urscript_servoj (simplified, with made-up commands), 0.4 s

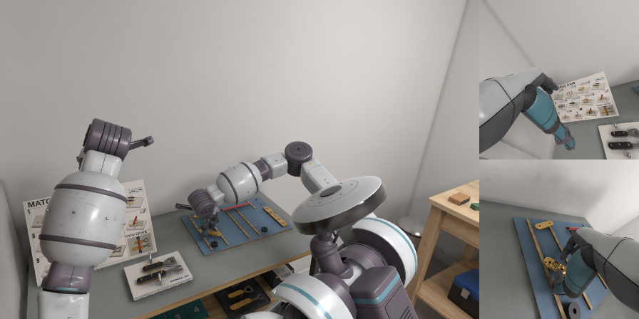R joints 146 22 -111 103 80 -103 139, 748 -56 23, 1 -3 -100, 46 -89 3, 17, tips 24 32 133, 26 85 135, 9 54 93. L joints 145 68 -54 106 82 -96 38, 659 397 449, 24 -8 -97, -97 -4 -24, 119, tips 22 14 152, 30 -130 154, 6 -130 154. Torso joints 271. Base. Camera -163 690 884, 64 -65 -40, -70 -71 3
right: servoj([2.5445, 0.3885, -1.9289, 1.8035, 1.3927, -1.8041, 2.4227])
right: rq_move(218)
right: set_thumb([0.024, 0.032, 0.133])
right: set_index([0.026, 0.085, 0.135])
right: set_middle([0.009, 0.054, 0.093])
left: servoj([2.5234, 1.1852, -0.9465, 1.8464, 1.4286, -1.6799, 0.6658])
left: rq_move(0)
left: set_thumb([0.022, 0.014, 0.152])
left: set_index([0.030, -0.130, 0.154])
left: set_middle([0.006, -0.130, 0.154])
set_torso([0.271])
set_base([0.000, 0.000, 0.0000])

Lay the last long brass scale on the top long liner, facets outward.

right: servoj([2.5292, 0.3878, -1.9340, 1.8039, 1.3791, -1.7975, 2.4292])
right: rq_move(217)
right: set_index([0.026, 0.084, 0.135])
right: set_middle([0.009, 0.054, 0.094])
set_base([0.000, 0.000, 0.0001])
